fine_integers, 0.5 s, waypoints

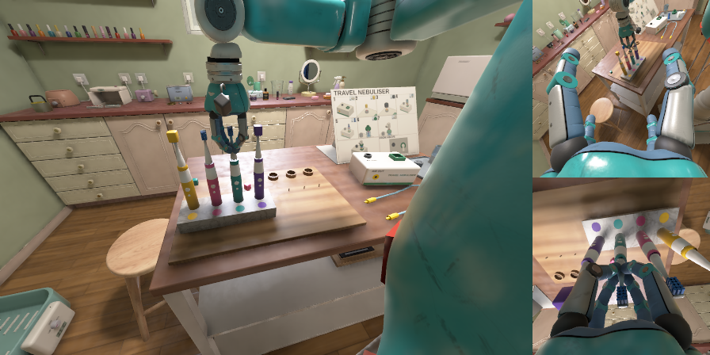R 426 -290 193, 4 -1 -100, 100 4 4, 4, tips 0 -9 123, 8 0 122, 0 9 123, -10 0 123. L 398 173 420, 14 -91 -40, -86 -31 40, 126, tips 0 73 123, 73 0 123, 0 -73 123, -73 0 123. Base. Head -49 33. Camera 134 -67 348, 55 -63 -55, -75 -66 0
42611,-28951,19289,21456,22438,227,447,0,-878,12292,824,0,12212,0,909,12319,-960,0,12284,39758,17315,41985,18374,-9670,8145,12610,0,7273,12311,7281,0,12307,0,-7281,12307,-7281,0,12307,0,0,0,-8538,5770

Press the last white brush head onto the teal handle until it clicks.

42586,-28956,18751,21498,22498,120,0,0,1223,10788,-1876,0,10112,0,-2096,9915,1943,0,9981,39794,17361,41968,18377,-9675,8151,12610,0,7274,12311,7282,0,12307,0,-7282,12307,-7282,0,12307,-105,5,-13,-8510,5759
